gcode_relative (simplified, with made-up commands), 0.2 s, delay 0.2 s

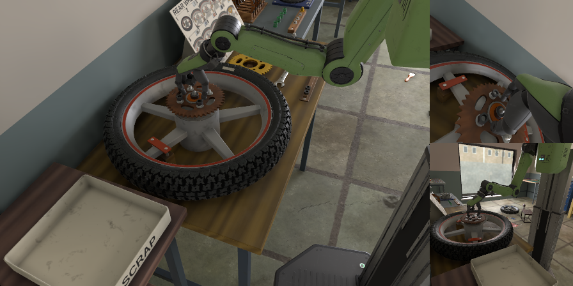R 544 -232 179, 0 -2 -100, 98 -20 0, 31, tips 15 15 124, 15 79 125, 7 43 74, -10 40 66. Base. Camera 272 550 777, 19 -69 -70, -97 -22 -6

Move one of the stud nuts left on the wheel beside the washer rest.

G91 G1 X-6.1 Y6.2 Z-0.2 A0.8 B0.0 C0.1 S31.5
